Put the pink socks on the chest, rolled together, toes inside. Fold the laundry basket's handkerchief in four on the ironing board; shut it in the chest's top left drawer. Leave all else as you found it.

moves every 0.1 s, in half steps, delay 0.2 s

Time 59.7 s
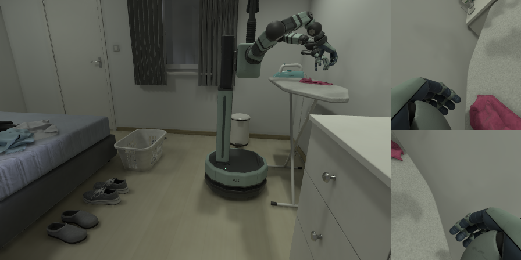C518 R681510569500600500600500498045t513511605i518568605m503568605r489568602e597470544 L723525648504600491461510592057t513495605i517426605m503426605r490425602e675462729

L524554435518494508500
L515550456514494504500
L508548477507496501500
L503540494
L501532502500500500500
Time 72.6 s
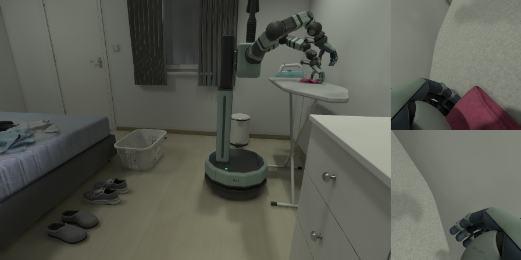C518 R681510569500600501600500498045t513511605i518568605m503568605r489568602e597470544 L719545656495599511458488590050t512492604i518429606m504429605r490429602e677465727

Lt500496500i500502500m500504500r500503500
Lt500495500i500504500m500505500r500505500
Lt500495500m500505500
Lt500495500i500504500m500505500r500505500
Li500505500m500505500r500505500
Lt500495500i500505500m500505500r500505500
L498502501i500505500m500505500r500506500
Li500506500m500505500r500506500
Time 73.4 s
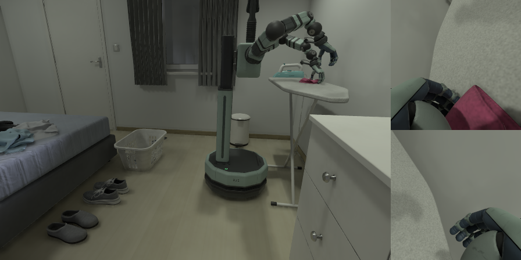C518 R681510569500600501600500498045t513511605i518568605m503568605r489568602e597470544 L719545656495599511458488590041t512489605i518434606m504437605r490437603e677465727

Lt500495500i500506500m500505500r500506500
Li500506500m500505500r500506500
Lt501494500i500507500m500506500r500506500
L498504501i500507500m500506500r500506500
Lt500493500i500507500m500506500r500506500
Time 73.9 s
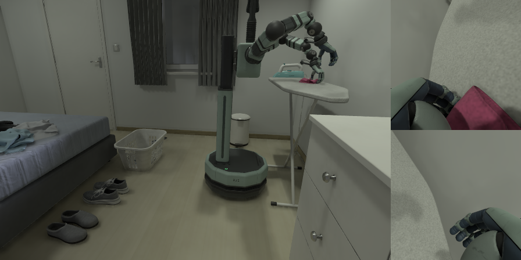C518 R681510569500600501600500498045t513511605i518568605m503568605r489568602e597470544 L719545656495599511458488590032t512488605i518443606m504445606r490445603e677465727

L498502501t500497500i500507500m500506500r500506499
Li500507500m500506500r500506499
Li500507499m500506499r500506500
Li500508499m500506500r500505500
Li500507499m500506500r500505500
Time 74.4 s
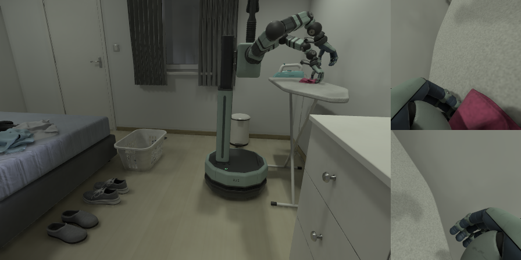C518 R681510569500600501600500498045t513511605i518568605m503568605r489568602e597470544 L719545656495599511458488590023t512489605i518453606m504453606r490454602e677465727

Li500506499m500505500r500506500
Lt501489499i499503499m500501499
Lt501482497i499506498m500503498
Lt502475495i499509496m500505497
Lt502475495i499510496
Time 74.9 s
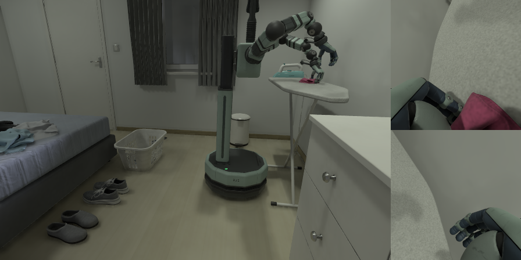C518 R681510569500600501600500498045t513511605i518568605m503568605r489568602e597470544 L719545656495599511458488590015t512487605i518460605m504459605r489461603e677465727

Lt502478495i498509496m501506498
hold
Lt502478494i497508496m501506498
L499504503
L499496503
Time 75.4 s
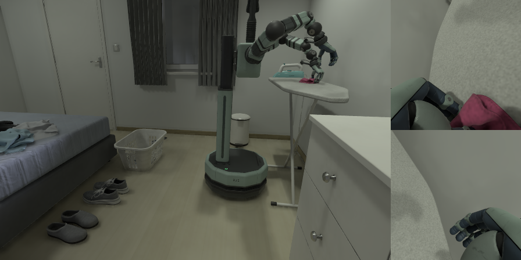C518 R681510569500600501600500498045t513511605i518568605m503568605r489568602e597470544 L719545656495599511458488590006t512481605i519463604m505462605r489462603e677465727

L498486505495504498500
L498472508486508496500t502478494
L498456513481510494500
L497448520477512492500
L495450525475516491500t502478494
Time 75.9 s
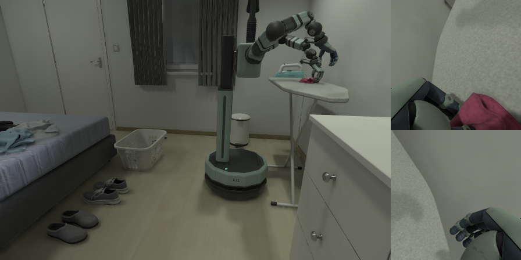C518 R681510568500600501600500498045t513511605i518568605m503568605r489568602e597470544 L719541656497600505462494592005t513479605i519462604m505462606r490462603e675464733

L495458530475516491500
L496468536473516492500
L497478540471518493500
L497492545469518494500
L497502545470518495500
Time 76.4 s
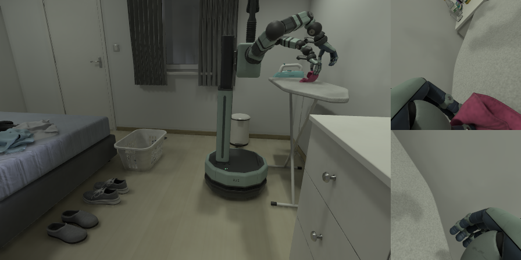C518 R681510569500600501600500498045t513511605i518568605m503568605r489568602e597470544 L719530663504598481476519595005t513479605i519462604m505461606r490462603e670468752

L496510543470518495500
L496514543470516495500
L497520545471516497500
L497522545471518497500
L497526545470518500500
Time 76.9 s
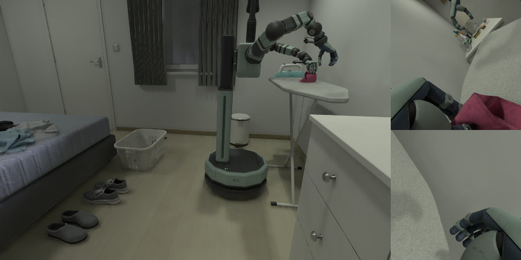C518 R681510569500600501600500498045t513511605i518568605m503568605r489568602e597470544 L718531673503589454492546588005t514478605i519461604m505461606r490462603e666481765

L497526540473516501500
L497522533478512501500
L497516524484508500500
hold
hold
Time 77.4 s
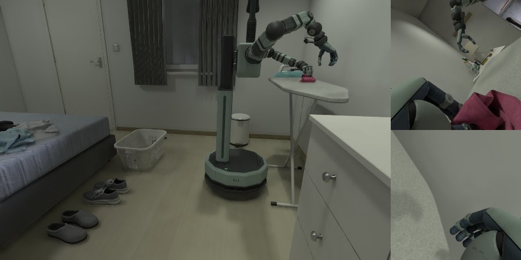C518 R681510569500600500600500498045t513511605i518568605m503568605r489568602e597470544 L718537683496575434504566575004t514478605i519461604m505461606r490462603e666494768

L497498499
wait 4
L497500499
hold
hold
hold
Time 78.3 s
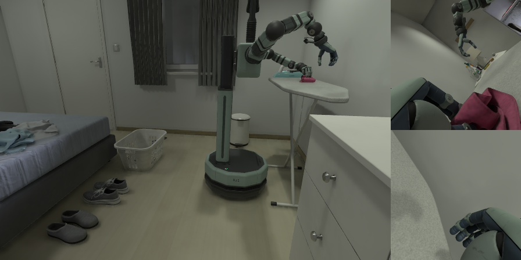C518 R681510569500600500600500498045t513511605i518568605m503568605r489568602e597470544 L717538683495574433505567574004t514478605i519461604m505461606r490462603e666494768

Lt500482494i498506497m499503497r500497500
Lt500491497i499496500m498494499r499490501
Lt499501499i499483501m499484500r499484500
L498498501t499505500i499481501m499482500r500484500
Lt499507500i499481499m499482499r501489499
Li499489499m499490499r501491499
Lt500502500i499496500m500496500
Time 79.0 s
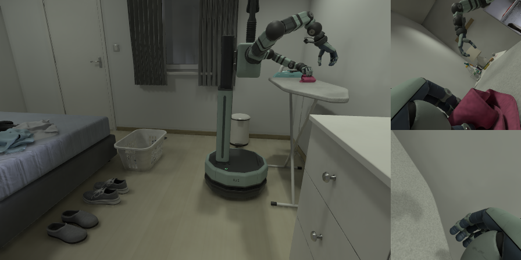C518 R681510569500600500600500498045t513511605i518568605m503568605r489568602e597470544 L717538683495574433505567574022t513479604i518445606m504445606r489446603e666494768

Li500501500
hold
Lt500499500i500501500m500501500
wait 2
L497496504502502499500
L498494508506506499500
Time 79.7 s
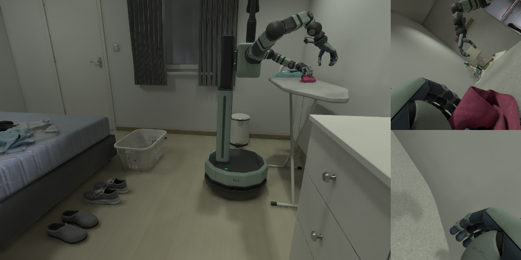C518 R681510569500600500600500498045t513511605i518568605m503568605r489568602e597470544 L717538684495574433505567574030t513482604i518439605m503439605r490439602e666494768

L497488515512508498500
L497482520517512498500
L495472516517512498500
L497462511516508496500t500501500i500499500m500499500r500499500
L497458499519504497500t500505500i500496500m500496500r500495500
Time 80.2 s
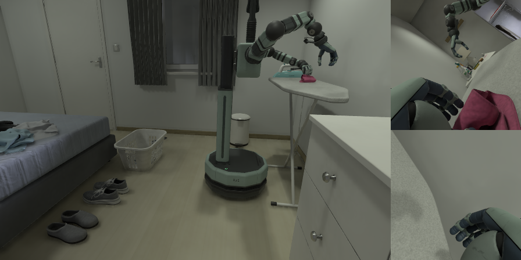C518 R681510569500600500600500498045t513511605i518568605m503568605r489568602e597470544 L717535687492580441511559580030t513482604i518439605m503439605r490439602e666490767

L498460488521502498500t500508500i500493500m500492500r500492500
L498466479528500497500t500511500i500490500m500490500r500490500
L498470474533500494500t500509500i500491500m500491500r500491500e506442465
L499472473535500493500m500494500
L498474474533500494500t500503500
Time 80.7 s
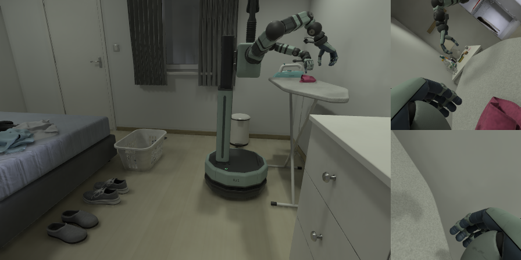C518 R681510569500600500600500498045t513511605i518568605m503568605r489568602e597470544 L717526686493591460515541590047t513490604i518431605m503431605r490430602e666476763

L499478478529500496500
L497484481523500497500
L497490490514500497500
hold
L499498503
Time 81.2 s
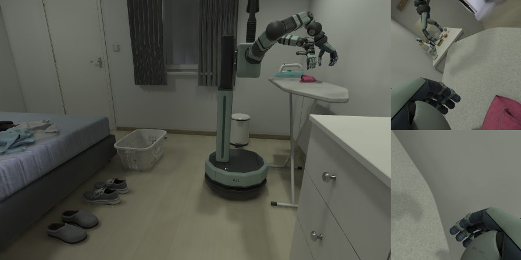C518 R681510569500600501600500498045t513511605i518568605m503568605r489568602e597470544 L717521680498599486516515598056t513495604i518427605m503427605r490426602e667461751

hold
L498498501500500500500
L496504497503496501500t500501500i500499500m500499500r500499500
L494514492507490501500
L492526489513484500500
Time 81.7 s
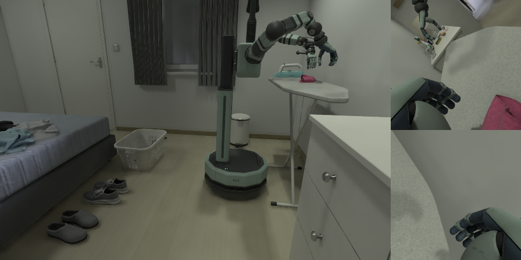C518 R681510569500600500600500498045t513511605i518568605m503568605r489568602e597470544 L717521680498599487515513598056t513495604i518427605m503426605r490426602e667461750

L490534485518478500500i500499500
L488540482521476500500
L488542482522474499500
L489542483520476499500
L490542485515480499500
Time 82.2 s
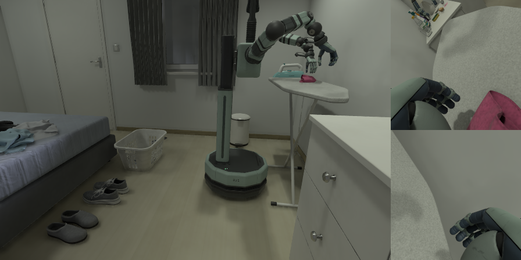C518 R681510569500600500600500498045t513511605i518568605m503568605r489568602e597470544 L715531676499600503495496600058t513496604i518425605m503426605r490425602e668458745

L491544491512486501500
L494544497
L498538501502498499500
L499528503
L498516501
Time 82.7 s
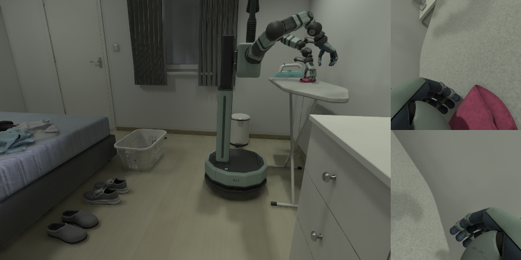C518 R681510569500600501600500498045t513511605i518568605m503568605r489568602e597470544 L714541674498599512485487598058t513496604i518425605m503426605r490425602e670458740

L496508502
hold
L499504503
Lt501498501
hold
Lt501497501
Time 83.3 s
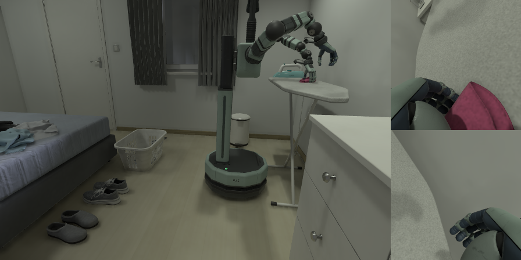C518 R681510569500600501600500498045t513511605i518568605m503568605r489568602e597470544 L714544674498599513485487598060t512498604i518425605m503426605r490425602e671460739

L497502504t501495500i500504500m500503500r500504500
Li500505500m500505500r500505500
L499502503i500505500m500505500r500505500
Lt500495500i500505500m500505500r500505500
Lt500494500i500505500m500505500r500505500
Li500505500m500505500r500505500
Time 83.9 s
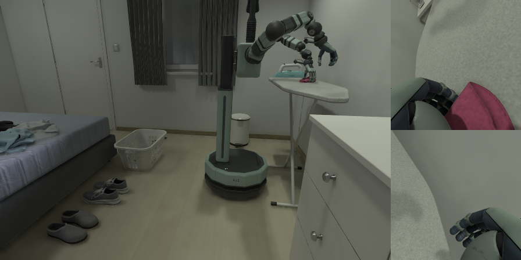C518 R681510569500600501600500498045t513511605i518568605m503568605r489568602e597470544 L714544674498599513485487598053t512496604i518431605m503431605r490431602e671460739

Lt500494500i500505500m500505500r500505500
L499500503t500494500i500505500m500505500r500505500
Lt500493500i500505500m500505500r500505500
L498502501i500505500m500505500r500505500
L498502501t500493500i500505500m500505500r500505500
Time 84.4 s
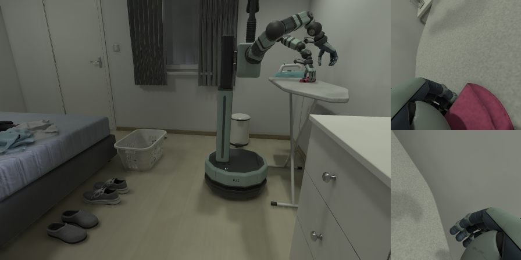C518 R681510569500600501600500498045t513511605i518568605m503568605r489568602e597470544 L714544674498599513485487598043t512494604i518438605m503438605r490439602e671460739

Li500505500m500505500r500505500
Lt501498500i500505500m500505500r500505500
Li500505500m500505500r500505500
Li500505500m500506500r500505500
Li500505500m500506500r500505500
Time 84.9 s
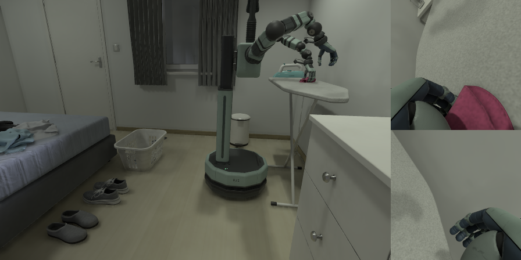C518 R681510569500600501600500498045t513511605i518568605m503568605r489568602e597470544 L714544674498599513485487598036t512494604i518445605m503446606r490446602e671460739

Li500506500m500506500r500505500
Li500506500m500506500r500505500
Li500506500m500506500r500505500
Li500506500m500506500r500505500
Li500506499m500506499r500505500
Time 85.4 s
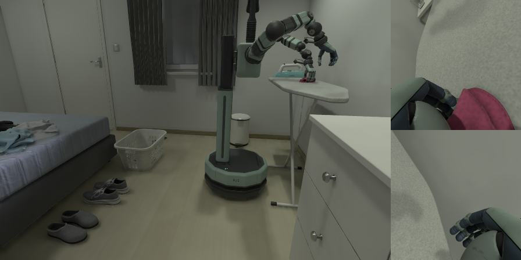C518 R681510569500600501600500498045t513511605i518568605m503568605r489568602e597470544 L714544674498599513485487598028t513494604i518453606m503454606r490453602e671460739

Li500507498m500506499r500505500
Lt500490500i500504499m500502499r500506500
Lt501483499i499505498m500503498
Lt501477497i499508496m501504497
Lt501477497i499510496m501506498
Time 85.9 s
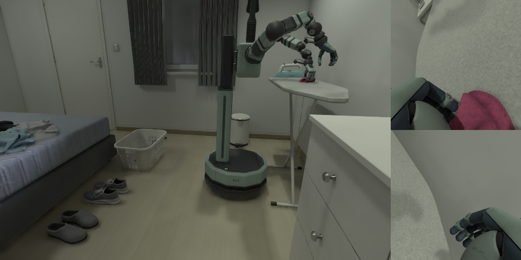C518 R681510569500600501600500498045t513511605i518568605m503568605r489568602e597470544 L714544674498599513485487598018t513490604i518460605m503460605r489460603e671460739

L499504503t501481496i499508496m501506498
hold
Lt501481496
hold
L499502503
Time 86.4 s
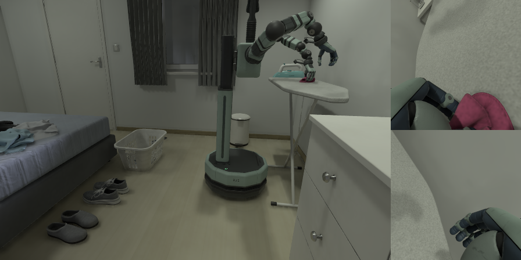C518 R681510569500600501600500498045t513511605i518568605m503568605r489568602e597470544 L714544674498599513485487598006t513482604i519464603m505463604r489461603e671460739

L499496503497502499500
L499484507491506500500t501481495i497508496
L499470512487510500500
L501454515479514500500
L501446520474518498500
L505450527472520499500
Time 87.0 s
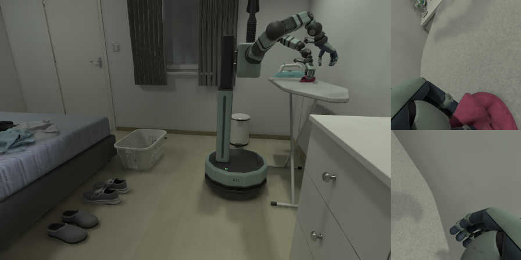C518 R681510569500600501600500498045t513511605i518568605m503568605r489568602e597470544 L714538675499600504491496600005t513480604i518462604m505463605r490462603e669460745

L508460532470522500500
L510470536471522502500
L511480537471522502500
L509492538471522504500
L510504540471522504500
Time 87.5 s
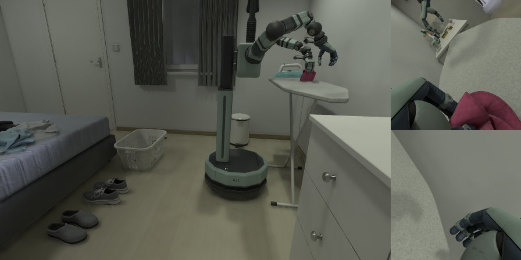C518 R681510569500600501600500498045t513511605i518568605m503568605r489568602e597470544 L717528682497597477511523597005t514479604i517462604m505462605r490462602e667466756

L513510541472524506500
L513516541472524506500
L512520539472522508500
L510522540473522510500
L510526540473522510500
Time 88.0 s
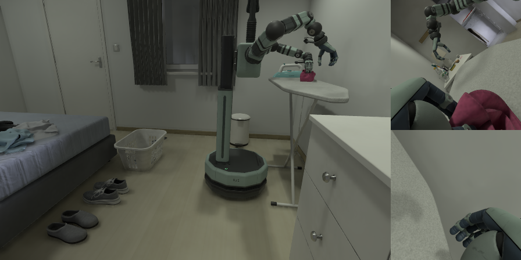C518 R681510569500600500600500498045t513511605i518568605m503568605r489568602e597470544 L719530691485589456527546584005t514479604i517462604m505462605r490462602e670479759

L511528537476520510500
L510524531480516509500
L504516520486512508500
L498508510493506504500
hold
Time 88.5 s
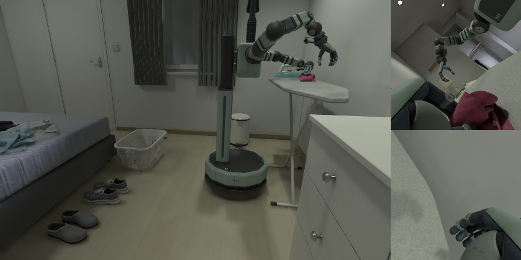C518 R681510569500600500600500498045t513511605i518568605m503568605r489568602e597470544 L722536700469575442535566566005t514479604i518462604m505462605r490462602e676500754

hold
hold
Lt500484496i499509496m499504498r500499500
Lt499490498i500499500m499497500r499492501
Lt499499500i501486502m498484501r498480502
Lt499504500i502478501m499478500r499481500
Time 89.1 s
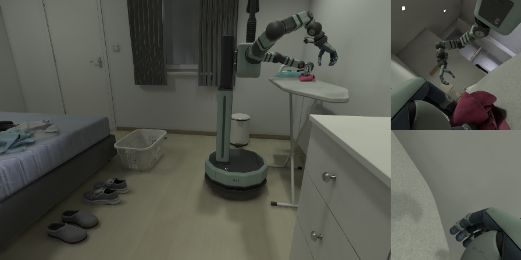C518 R681510569500600500600500498045t513511605i518568605m503568605r489568602e597470544 L722537701467574441536567565005t514478604i516461604m505462605r490461602e677503752

Lt499506501i501478500r500487499
Li500485499m500488500r502492498
Li500495500m500495500r501495499
hold
Li500501500
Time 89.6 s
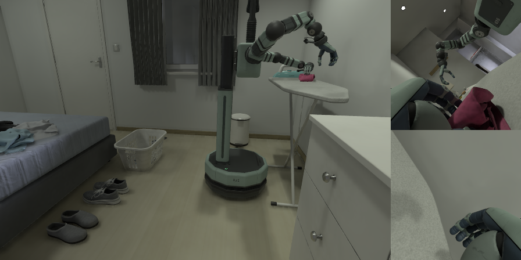C518 R681510569500600500600500498045t513511605i518568605m503568605r489568602e597470544 L722537701467574441536567565032t513483605i518437605m504439606r489441602e677502752

Lt500499500
hold
L497498499
L497496499
hold
L496496500
L497496504504498498500
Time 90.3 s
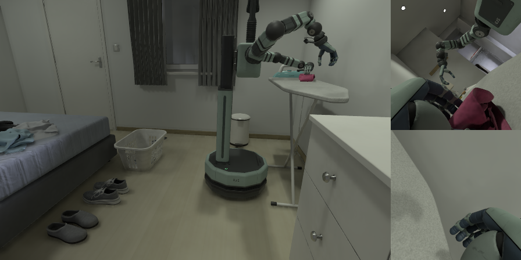C518 R681510569500600500600500498045t513511605i518568605m503568605r489568602e597470544 L722537700467574441536567565032t513483605i518438605m504438605r489438602e677502752

L498492510509496495500
L500484516514492492500
L500476518518492491500
L500466513516494492500
L500460504514496492500t500502500i500499500m500499500r500498500
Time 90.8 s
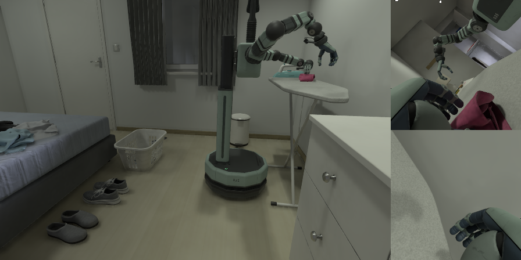C518 R681510569500600500600500498045t513511605i518568605m503568605r489568602e597470544 L723534703474581447536559572032t513483605i518438605m504438605r489438602e675495756

L497460495519498492500t500505500i500495500m500495500r500495500
L493464488524500490500t500509500i500492500m500492500r500491500
L491470482529500487500t500511500i500489500m500490500r500489500
L490474481530500484500t500511500i500489500m500489500r500489500
L491476480530500484500
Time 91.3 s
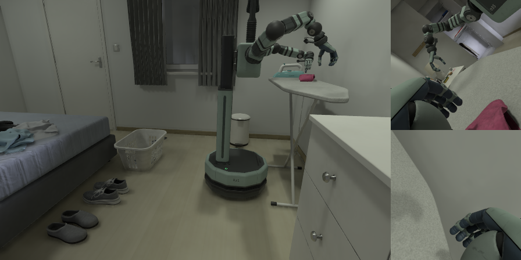C518 R681510569500600500600500498045t513511605i518568605m503568605r489568602e597470544 L723525703482592464539540583047t513490605i518431605m504431606r489430602e672479755

L492478484529500487500
L493482488524500490500
L494488492516500492500
L495494496
L497496499502500499500
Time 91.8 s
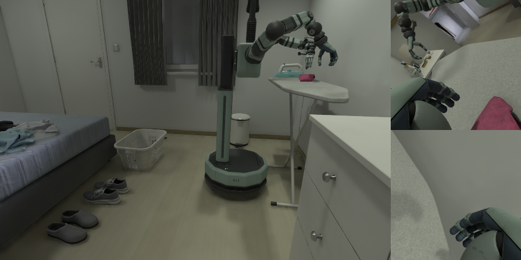C518 R681510569500600501600500498045t513511605i518568605m503568605r489568602e597470544 L722521699493599485542516589062t513498605i518423605m504423606r489423602e670464749

hold
hold
hold
hold
L496512493507498496500t500502500i500498500m500498500r500498500
L494528480515494494500
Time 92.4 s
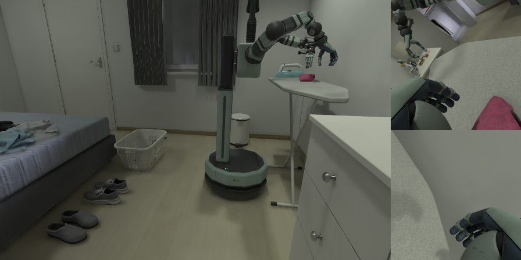C518 R681510569500600500600500498045t513511605i518568605m503568605r489568602e597470544 L722520699494599487542514590062t513498605i518423605m504423606r489423602e669461747

L494540467523492492500
L494550463527490488500
L493554465526490489500
L494554476520492491500e507494462
L495552487511494494500e513510477
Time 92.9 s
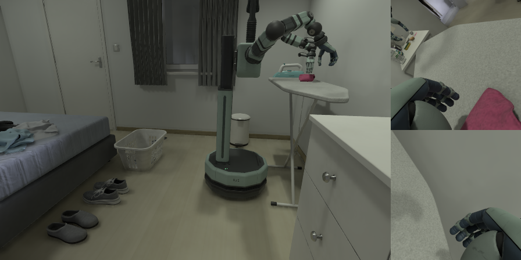C518 R681510569500600501600500498045t513511605i518568605m503568605r489568602e597470544 L721532692502600508535492593066t513500605i518422605m503421606r489421602e669454736

L495548496505498497500e513516486
L498538501e514518492
L498526501
L498514501
hold
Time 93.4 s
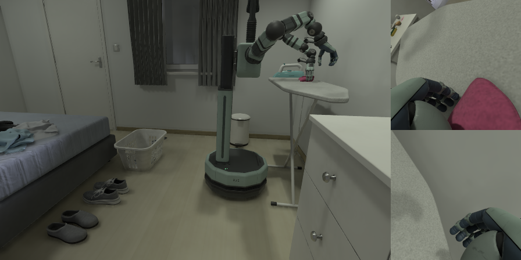C518 R681510569500600500600500498045t513511605i518568605m503568605r489568602e597470544 L721543690505599514533486593066t513500605i518422605m503421606r489421602e672457732

Lt500499500
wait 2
Lt500498500
Li500501500m500501500r500502500
Lt500495500i500504500m500505500r500505500
L497500504r500506500
Lt500494500i500504500m500505500r500505500
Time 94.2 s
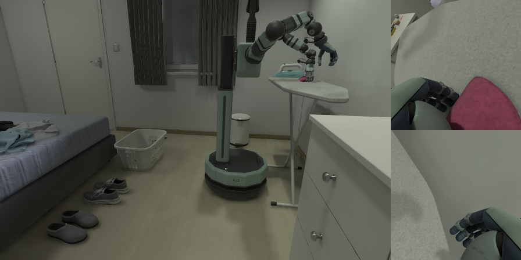C518 R681510569500600501600500498045t513511605i518568605m503568605r489568602e597470544 L721543690505599514533485593065t513501604i518423605m503423606r489423602e672457732

Lt500494500i500504500m500505500r500505500
Lt500494500i500504500m500505500r500505500
Lt500494501i500504500m500505500r500505500
Lt500493501i500505500m500505500r500505500
Li500505500m500505500r500505500
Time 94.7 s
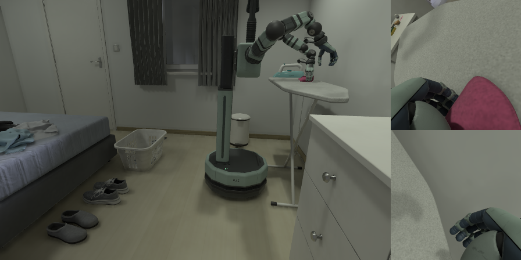C518 R681510569500600500600500498045t513511605i518568605m503568605r489568602e597470544 L721543690505599514533485593056t512497604i518429605m504430606r489430602e672457732

Lt500495500i500505500m500506500r500505500
Lt500501500i500505500m500506500r500505500
Li500505500m500506500r500505500
Li500505500m500506500r500505500
L498500501i500506500m500506500r500505500
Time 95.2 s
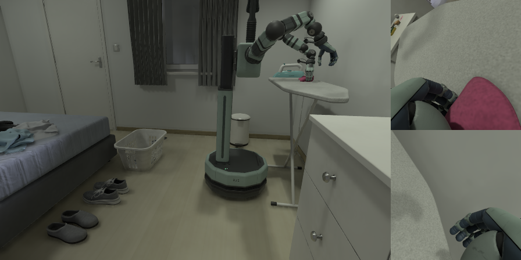C518 R681510569500600501600500498045t513511605i518568605m503568605r489568602e597470544 L721543690505599514533485593048t512498604i518436606m504439606r489438602e672457732

Li500506500m500506500r500505500
Li500506500m500506500r500505500
L499502503t500499500i500506500m500506500r500505500
Li500506500m500506500r500505500
Li500506500m500506499r500505500
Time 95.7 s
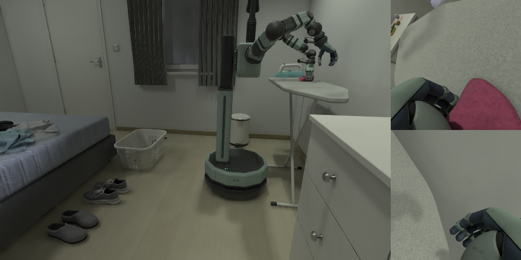C518 R681510569500600501600500498045t513511605i518568605m503568605r489568602e597470544 L721543690505599514533485593040t512499604i518445606m504447606r489446602e672457732

Li500506500m500507499r500505500
Li500506499m500506499r500505500
Li500507500m500505500r500505500
Li500506500m500505500r500505500
Li500506499m500505500r500505500
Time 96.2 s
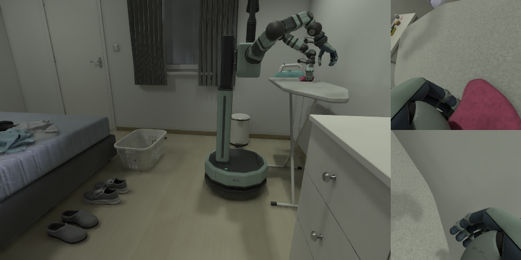C518 R681510569500600501600500498045t513511605i518568605m503568605r489568602e597470544 L721543690505599514533485593033t512499604i518453606m504456605r489453602e672457732

L499500503i500508498m500505500r500505500
Lt500492500i500505498m500501499r500506500
Lt501485500i499507497m500501498
L497502504t501478499i499509496m500503497
Lt501477498i498510496m500507498
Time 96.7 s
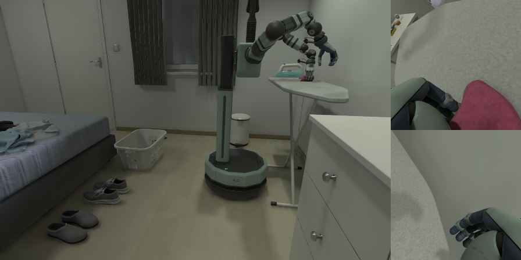C518 R681510569500600501600500498045t513511605i518568605m503568605r489568602e597470544 L721543690505599514533485593025t513498604i518460604m504461605r489460603e672457732

Lt501480497
Lt501480496i498506497
Lm501503499
L498502501t502481496
Lt502481496i500507496
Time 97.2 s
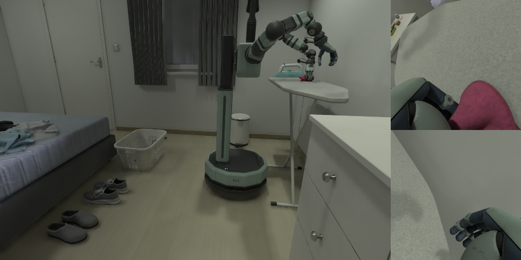C518 R681510569500600500600500498045t513511605i518568605m503568605r489568602e597470544 L721543690505599514533485593010t512487604i517464603m503464604r489461603e672457732

R502498517499502503500 L499492503495500503500
R509500538499504507500 L499478507490498503500
R516500564501506511500 L500462513484498504500
R520500584500508513500 L500444518480500506500
R522500597502510517500 L498428522481500508500t501483497
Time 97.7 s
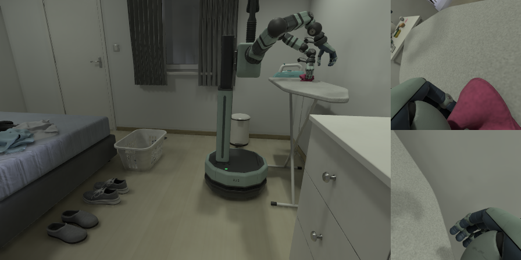C518 R683511576495600501600505496045t513511605i518568605m503568605r489568602e602463548 L721539691503600508532492594009t513485604i517463603m503464605r489461603e671457736

R523502599502510517500 L497416524483500507500
R522502597502510517500 L494410528487500505500
R521502591502510517500 L491404530488500504500i499508496
R517502570500508513500e561478558 L488404529490500503500
R510500549500504509500 L488406529490500503500
